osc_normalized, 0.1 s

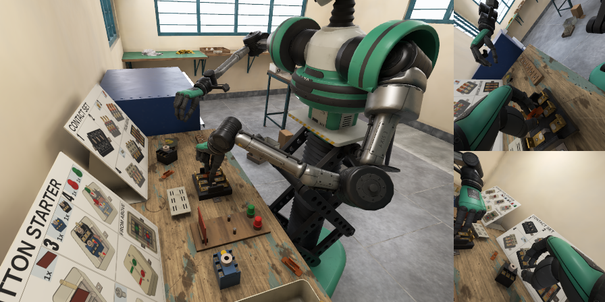R 471 -237 151, 44 32 -84, 68 49 54, 15, tips 15 32 124, 24 62 126, 6 61 125, -10 40 66, -21 40 59. L 438 23 61, 18 -4 -98, 7 100 -3, 11, tips 15 -34 124, 24 -61 125, 6 -60 126, -10 -42 56, -22 -42 51. Base. Camera 607 627 504, -30 -81 -50, -94 33 2

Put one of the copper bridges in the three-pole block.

[0.000, 0.000, 0.000, 0.000, 0.000, 0.000, 0.69, 0.000, 0.000, 0.000, 0.000, 0.000, 0.000, 0.000, 0.000, 0.000, 0.000, 0.000, 0.000, 0.000, 0.000, 0.000, 0.001, 0.000, -0.008, 0.000, 0.000, -0.007, 1.00, 0.000, 0.000, 0.000, 0.000, 0.000, 0.000, 0.000, 0.000, 0.000, 0.000, 0.000, 0.000, 0.000, 0.000, 0.000, 0.000, 0.000, 0.000]
